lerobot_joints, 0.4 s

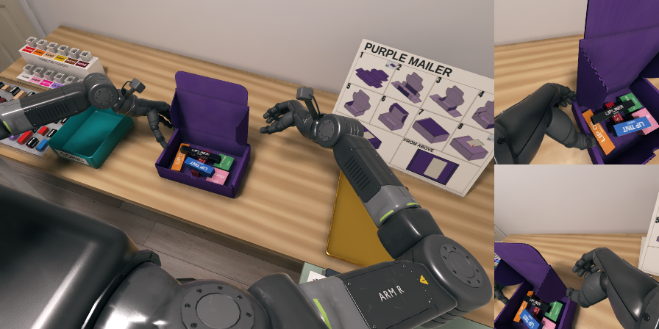R joints 53 50 -67 89 94 -32 36, 530 -133 164, -12 77 -63, 99 7 -10, 32, tips 15 24 124, 21 72 126, 4 71 126, -12 71 121, -27 72 110. L joints 39 42 -55 90 67 -49 43, 482 127 64, -25 -56 -79, -97 9 24, 80, tips 21 3 124, 21 -93 126, 4 -92 125, -12 -93 122, -28 -94 107. Torso joints 375. Base. Camera 9 -253 754, 54 18 -83, 33 -94 2
{"right_j1.pos": 53.0, "right_j2.pos": 49.7, "right_j3.pos": -66.6, "right_j4.pos": 89.3, "right_j5.pos": 93.8, "right_j6.pos": -31.6, "right_j7.pos": 36.1, "right_grip.pos": 34, "right_thumb_x.pos": 14.8, "right_thumb_y.pos": 23.8, "right_thumb_z.pos": 124.3, "right_index_x.pos": 20.7, "right_index_y.pos": 71.8, "right_index_z.pos": 125.5, "right_middle_x.pos": 4.2, "right_middle_y.pos": 70.6, "right_middle_z.pos": 125.5, "right_ring_x.pos": -12.3, "right_ring_y.pos": 70.9, "right_ring_z.pos": 121.2, "right_little_x.pos": -27.2, "right_little_y.pos": 72.5, "right_little_z.pos": 109.7, "left_j1.pos": 39.1, "left_j2.pos": 41.8, "left_j3.pos": -54.9, "left_j4.pos": 90.0, "left_j5.pos": 67.0, "left_j6.pos": -49.0, "left_j7.pos": 43.5, "left_grip.pos": 83, "left_thumb_x.pos": 21.0, "left_thumb_y.pos": 2.5, "left_thumb_z.pos": 124.3, "left_index_x.pos": 21.0, "left_index_y.pos": -92.8, "left_index_z.pos": 126.2, "left_middle_x.pos": 4.0, "left_middle_y.pos": -91.8, "left_middle_z.pos": 125.3, "left_ring_x.pos": -12.5, "left_ring_y.pos": -92.5, "left_ring_z.pos": 121.7, "left_little_x.pos": -27.7, "left_little_y.pos": -94.0, "left_little_z.pos": 107.4, "t1.pos": 375.0, "forward.pos": 0.0, "left.pos": 0.0, "turn_left.pos": 0.0}

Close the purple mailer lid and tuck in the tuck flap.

{"right_j1.pos": 64.9, "right_j2.pos": 51.6, "right_j3.pos": -71.6, "right_j4.pos": 100.3, "right_j5.pos": 69.1, "right_j6.pos": -42.8, "right_j7.pos": 58.4, "right_grip.pos": 49, "right_thumb_x.pos": 14.7, "right_thumb_y.pos": 14.1, "right_thumb_z.pos": 124.5, "right_index_x.pos": 20.8, "right_index_y.pos": 80.6, "right_index_z.pos": 125.4, "right_middle_x.pos": 4.2, "right_middle_y.pos": 80.0, "right_middle_z.pos": 125.5, "right_ring_x.pos": -12.4, "right_ring_y.pos": 79.6, "right_ring_z.pos": 121.3, "right_little_x.pos": -27.5, "right_little_y.pos": 81.6, "right_little_z.pos": 109.1, "left_j1.pos": 38.2, "left_j2.pos": 41.8, "left_j3.pos": -55.1, "left_j4.pos": 90.6, "left_j5.pos": 64.7, "left_j6.pos": -47.4, "left_j7.pos": 44.5, "left_grip.pos": 86, "left_thumb_x.pos": 14.3, "left_thumb_y.pos": 2.6, "left_thumb_z.pos": 124.0, "left_index_x.pos": 21.0, "left_index_y.pos": -96.2, "left_index_z.pos": 125.0, "left_middle_x.pos": 3.9, "left_middle_y.pos": -96.5, "left_middle_z.pos": 125.3, "left_ring_x.pos": -12.4, "left_ring_y.pos": -96.9, "left_ring_z.pos": 121.7, "left_little_x.pos": -27.7, "left_little_y.pos": -97.2, "left_little_z.pos": 105.8, "t1.pos": 373.9, "forward.pos": 0.0, "left.pos": -0.1, "turn_left.pos": 0.0}
